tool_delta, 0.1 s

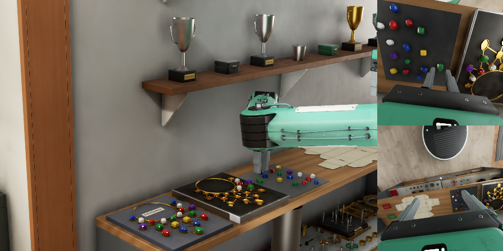R 588 359 1702, 0 100 0, -71 0 -71, 110. L 239 622 1723, 0 100 0, -73 0 -68, 27. Camera 671, 1 27 96, 100 -2 0

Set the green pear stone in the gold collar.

R500500500 L500500509
